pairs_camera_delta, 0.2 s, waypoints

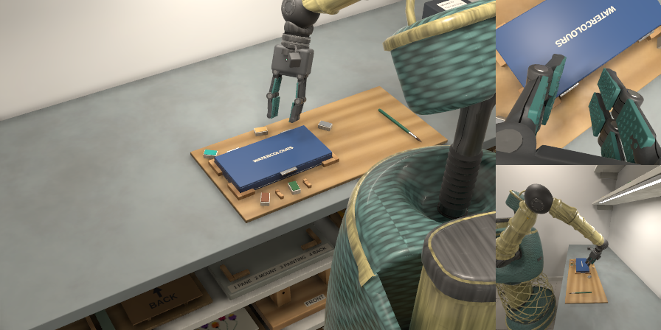R 82 -121 1670, -15 96 24, -94 -21 27, 39. Camera 1827, -1 -77 -64

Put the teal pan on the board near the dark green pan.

position x=-50 y=+13 z=-13 rotation rx=-5.5 ry=-3.5 rz=-0.7
